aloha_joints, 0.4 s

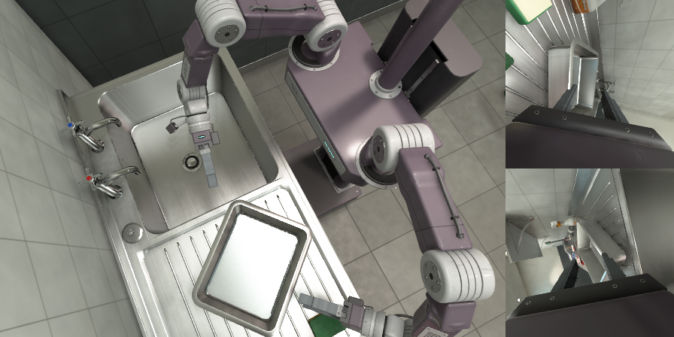R joints 5 58 104 90 66 -73, 480 18 176, 20 90 -39, -4 -39 -92, 54. L joints 69 65 88 62 80 -74, 391 415 171, 69 -63 -36, 15 -36 92, 54. Torso joints 811. Camera 473 276 1090, -12 -26 -96, -90 43 0
[1.204, 1.128, 1.538, 1.079, 1.401, -1.291, 0.49, 0.083, 1.007, 1.822, 1.569, 1.150, -1.274, 0.49, 0.811]

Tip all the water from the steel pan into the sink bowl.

[1.274, 1.432, 1.248, 1.263, 1.641, -1.173, 0.49, 0.025, 1.317, 1.636, 1.789, 1.449, -1.395, 0.49, 0.811]
